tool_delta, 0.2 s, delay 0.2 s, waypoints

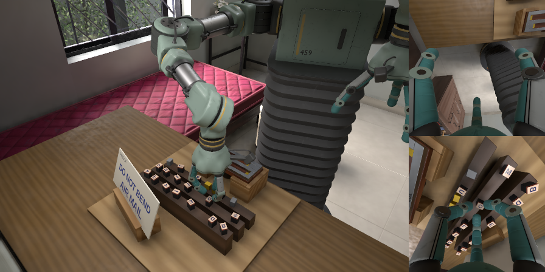R 20 548 531, 0 100 0, -60 0 -80, 23, tips 0 -17 147, 20 11 147, -17 9 147. L 368 314 527, 0 100 0, -95 0 30, 142, tips 0 82 147, 71 -41 147, -71 -41 147. Base. Camera 659, 0 58 82, 100 0 0

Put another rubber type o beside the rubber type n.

R501500507500499500500t500497500i497499500m500500500 L500500500 B500500500
